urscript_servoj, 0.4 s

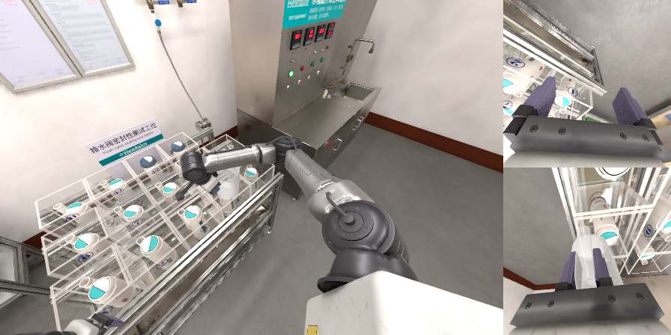R joints 50 61 -53 107 65 -108 149, 461 -404 1086, -9 -23 -97, 93 -36 0, 22. L joints 70 27 -80 98 72 -93 69, 513 83 1072, 0 0 -100, 0 100 0, 94. Torso joints 492. Base. Head -72 47. Camera 185 -75 1641, 22 -65 -73, -95 -32 0
servoj([0.8642, 1.0597, -0.9291, 1.8751, 1.1343, -1.8893, 2.6021]) # right
rq_move(196) # right
servoj([1.2211, 0.4681, -1.3939, 1.7096, 1.2651, -1.6257, 1.2055]) # left
rq_move(0) # left
set_torso([0.492])
set_base([0.000, 0.000, 0.0000])
set_head([-1.2490, 0.8216])

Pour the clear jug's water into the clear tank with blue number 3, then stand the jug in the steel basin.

servoj([0.8665, 1.0593, -0.9297, 1.8738, 1.1328, -1.8928, 2.6008]) # right
rq_move(255) # right
servoj([1.2216, 0.4662, -1.3939, 1.7077, 1.2648, -1.6256, 1.2054]) # left
set_base([-0.043, -0.088, 0.0000])
set_head([-1.2478, 0.8216])
